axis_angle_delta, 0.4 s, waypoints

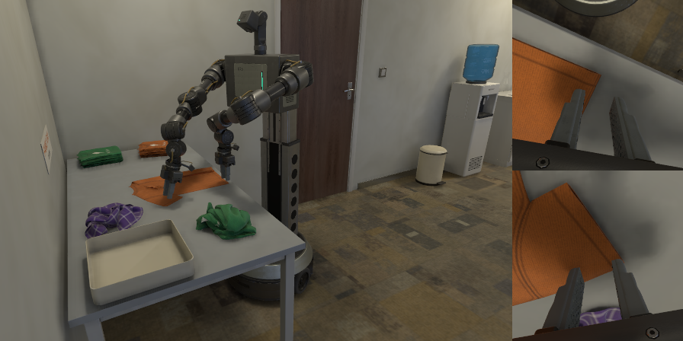R 666 -41 824, 27 -10 -96, 18 98 -6, 30. L 365 21 824, 1 -1 -100, 21 98 -1, 27. Base. Camera 1463 1148 1454, -71 -60 -36, -64 77 -2

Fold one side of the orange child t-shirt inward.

right position: 1.6 -0.2 -0.7; rotation: 0.23 -0.17 -0.96 13.1
left position: -0.5 -2.3 -0.6; rotation: 0.05 0.07 -1.00 11.3
base: 0.0 0.0 0.0
